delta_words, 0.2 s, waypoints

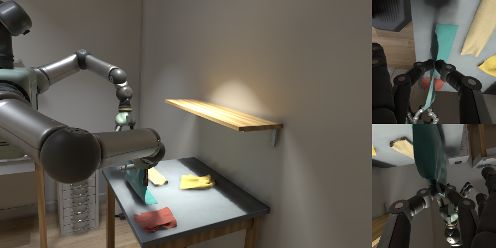R -143 385 965, -25 51 82, -96 -3 -28, 0, tips 0 -1 142, 23 77 145, 0 9 150, -23 77 145. L -248 379 1165, 10 97 -22, 88 2 48, 0, tips 0 10 146, 23 -83 144, 0 -6 148, -23 -84 143. Base. Camera 560, 2 22 98, 100 -7 0

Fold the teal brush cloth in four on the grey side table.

R left 13 down 11 near 7 cw 1 tipleft 1t500520488i500501500m500456468r500501500 L left 13 down 12 near 7 tipaway 0 open 1t500472483i500495496m500542469r500496497 B500500500
